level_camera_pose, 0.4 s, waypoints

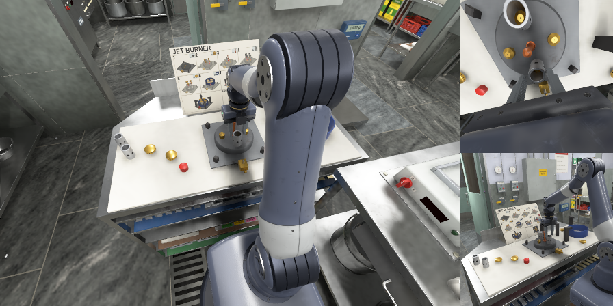R 29 526 512, -1 100 0, 97 1 24, 44. Base. Head -14 52. Camera 647, 0 79 61, 100 0 0
R507632378499600500597501524044 B500500500 E500500

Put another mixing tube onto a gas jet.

R491620377499600499597501524053
